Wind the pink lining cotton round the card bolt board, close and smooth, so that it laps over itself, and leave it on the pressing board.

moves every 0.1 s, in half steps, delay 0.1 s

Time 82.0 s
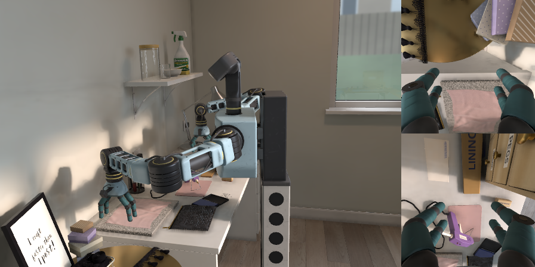C513 R495634726501600500597499477079t519452631i519548631m481548631r481452631e569562721 L417642555500600500404500528092t519554631i519445631m481445631r481555631e470585500

R515610500e482510518 Lt500489500i500511500m500511500r500489500
R514612498501502502500 Lt500489500i500511500m500511500r500489500
R510608499 Lt500489500i500511500m500511500r500489500
R510600497 Lt500489500i500511500m500511500r500489500
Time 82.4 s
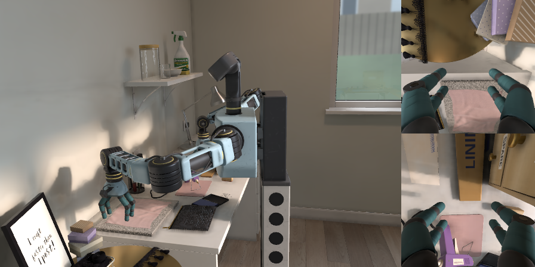C513 R497653726500600499597500477079t519452631i519548631m481548631r481452631e564563724 L417642555500600500404500528067t519541631i519457631m481457631r481543631e470585500

R506588498 Lt500488500i500511500m500511500r500489500
R504566499 Lt500488500i500512500m500512500r500488500
R502544499 Lt500487500i500512500m500512500r500488500
R496526501 Lt500494500i500513500m500513500r500487500
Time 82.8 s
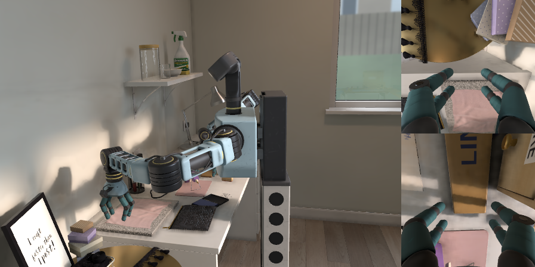C513 R498667726500600499597500477079t519452631i519548631m481548631r481452631e559566728 L417642555500600500404500528040t519526632i519470632m481470632r481530632e470585500

R490512501 Lt500495499i500506499m500506499r500494499
R481512506 Lt500499499i500503499m500503499r500497499
R472512510t500498500 Lt500493499i500507498m500507498r500493498
R468512520 Lt500500501i500501500m500501500r500499500
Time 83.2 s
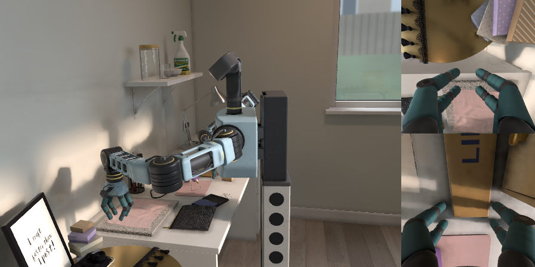C513 R496668726499600500597501476079t519455631i519550631m481551631r481453631e557567729 L417642555500600500404500528025t519520631i519478631m481478631r481522631e470585500

R471512527t500496500i500497501m500496501r500498500 Lt500494498i500510497m500510497r500490497
R480512539t500495500i500496501 Lt500502501i500500501m500500501r500500501
R490512551i500495501m500495501 Lt500502500i500499501m500499501r500501501
R503512560i500494501m500494501r500497500e501510502 Lt500503501
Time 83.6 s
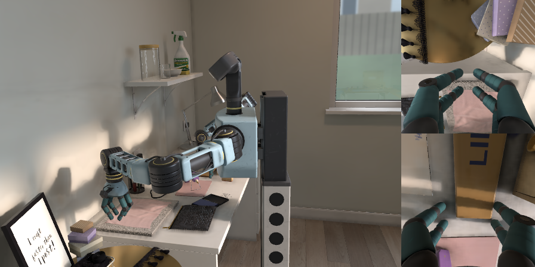C513 R492668730500600500597500477083t518452631i519552631m481551631r481453631e554569730 L417642555500600501404500528016t519517631i519484630m481484630r481516630e470585500

R512512561i500493501
R516516556m500494501r500499501
R518518547t500501501i500495501r500502501
R514518533t500506501i500492501m500492501r500509501
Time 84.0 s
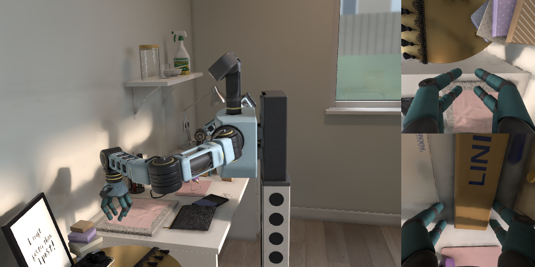C513 R493668738500600500597500477084t518449631i519549631m481548631r481449631e555570730 L417642554500600501404500528021t519519631i519481631m481481631r481519631e470585500

Rt500511501i500487501m500487501r500516501
Rt501516501i500480500m500480500r500523500
Rt501514500m500482500r500520500
Rt500507500i500489500m500489500r500511500
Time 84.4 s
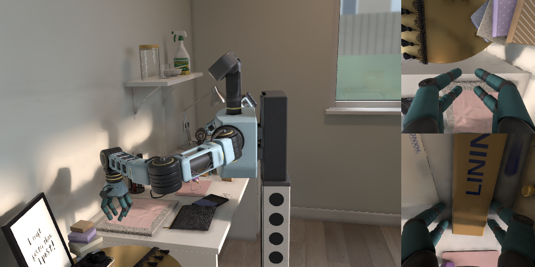C513 R494667741500600500597500476069t518456631i519542631m481542631r481458631e556569730 L417642554500600501404500528021t519519631i519481631m481481631r481519631e470585500

Rt500507499i500490499m500490499r500511499
Rt500503500i500493500m500493500r500508500
Rt500502500i500495500m500496500r500506500
Rt500498500i500500501m500501500r500501500 L500498506
L498498509
hold
